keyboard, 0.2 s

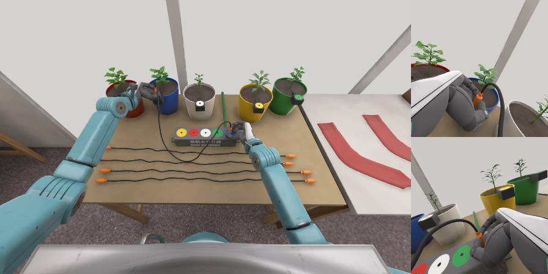R 96 517 417, -73 48 48, 54 -3 84, 2, tips 18 34 105, 18 58 107, 6 45 62. L -197 427 550, 76 48 44, 51 0 -86, 1, tips 18 -35 105, 18 -58 107, 6 -45 63. Base. Head 0 54. Camera 592, 0 81 59, 100 0 0

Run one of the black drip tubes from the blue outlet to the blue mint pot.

R> x2 L> a1 f3 s1 x1 thumb 1 -2 -2 index 1 2 -2
